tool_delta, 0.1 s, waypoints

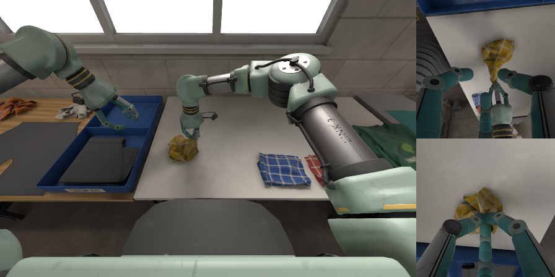R -66 464 420, -3 100 5, -45 3 -89, 1, tips 0 -8 148, 7 4 148, -8 4 149. L -286 331 378, 34 94 6, -41 9 91, 42, tips 0 29 146, 25 -15 147, -25 -14 147. Base. Head 0 49. Camera 1431, 0 75 66, 100 0 0

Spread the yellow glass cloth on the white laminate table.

R503486437505494500541t500529480i464480468m536480467 L501500500500500500501t500500500i500499500m500499500 B500500500 E503499
